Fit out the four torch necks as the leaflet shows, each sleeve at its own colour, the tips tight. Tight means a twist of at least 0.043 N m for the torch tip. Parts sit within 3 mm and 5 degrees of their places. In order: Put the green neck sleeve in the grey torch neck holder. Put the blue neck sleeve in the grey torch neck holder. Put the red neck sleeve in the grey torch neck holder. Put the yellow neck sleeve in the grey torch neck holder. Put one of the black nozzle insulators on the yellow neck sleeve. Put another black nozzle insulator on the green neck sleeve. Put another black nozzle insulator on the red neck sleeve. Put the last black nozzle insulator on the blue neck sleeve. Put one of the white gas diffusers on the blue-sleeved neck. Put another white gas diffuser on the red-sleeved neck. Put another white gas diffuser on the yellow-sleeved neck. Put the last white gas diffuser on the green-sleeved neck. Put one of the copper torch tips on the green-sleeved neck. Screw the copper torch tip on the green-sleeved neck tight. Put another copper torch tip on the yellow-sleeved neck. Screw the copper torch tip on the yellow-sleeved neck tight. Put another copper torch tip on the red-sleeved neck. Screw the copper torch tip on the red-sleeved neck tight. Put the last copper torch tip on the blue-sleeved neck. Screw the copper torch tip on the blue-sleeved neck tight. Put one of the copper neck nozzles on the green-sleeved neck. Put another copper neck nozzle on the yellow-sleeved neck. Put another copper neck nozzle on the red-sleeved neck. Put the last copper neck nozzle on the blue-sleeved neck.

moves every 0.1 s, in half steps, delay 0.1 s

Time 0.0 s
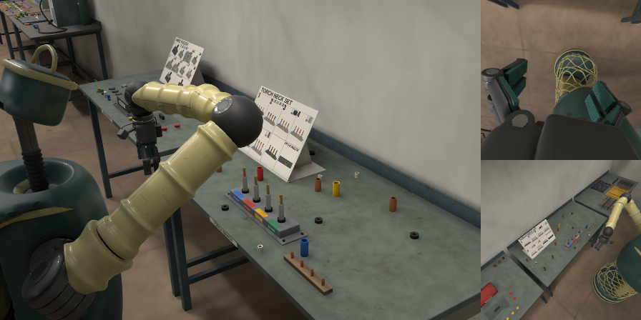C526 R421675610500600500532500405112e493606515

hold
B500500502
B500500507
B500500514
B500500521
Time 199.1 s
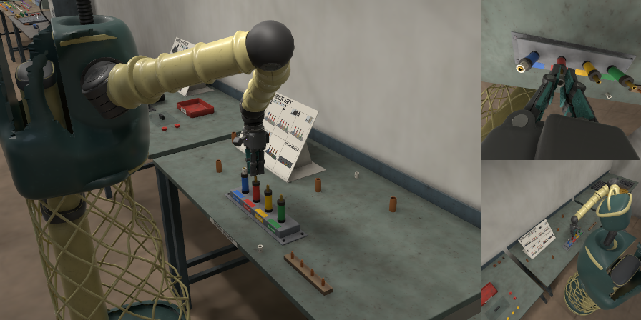C526 R503702649500600500538500408012e514573553

R497502499
R499502498503500501500
R500504500
R500504500
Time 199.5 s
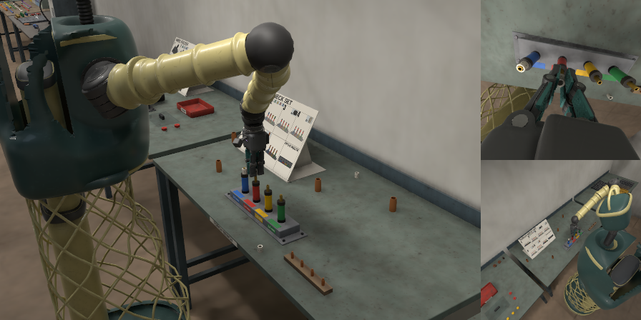C526 R503702649499600502538502408012e514574551

R500504500
R498504501
R498504501
hold
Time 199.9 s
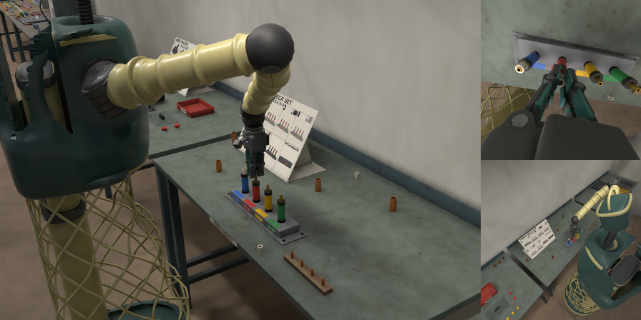C526 R503703649499600502538502408012e514575551

R500504500
R500508500
R498512501
R498512501
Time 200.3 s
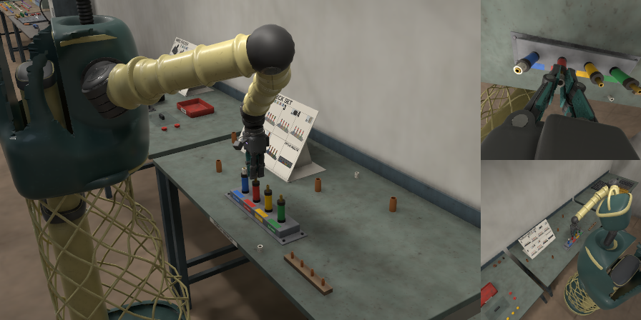C526 R503705649499600502538502408012e514576552

R500510500
R500510500
R498508501
R498506501
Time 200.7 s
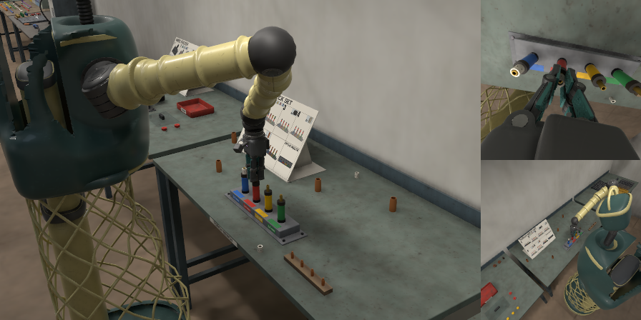C526 R503707649499600502538502408012e515577552

R500504500
hold
R500502500
R501504502
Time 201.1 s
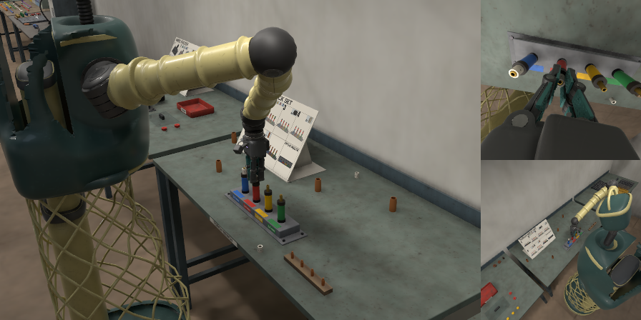C526 R503708648499600502538502408012e515577553

R499504503
R498502501
R498502501
R500502500
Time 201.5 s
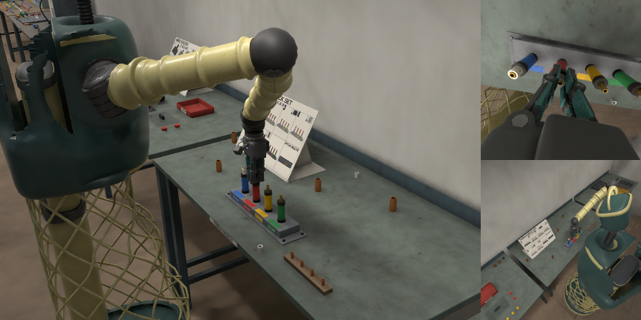C526 R503709649499600502538502408012e516578553

R500502500
hold
hold
R500502500500500500518
hold
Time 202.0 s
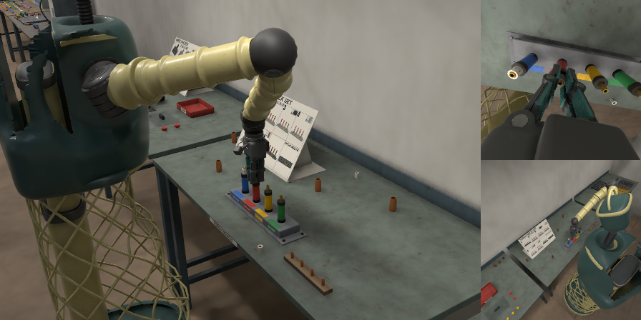C526 R503709649499600502538502408012e516578553

hold
hold
hold
hold
R498490501
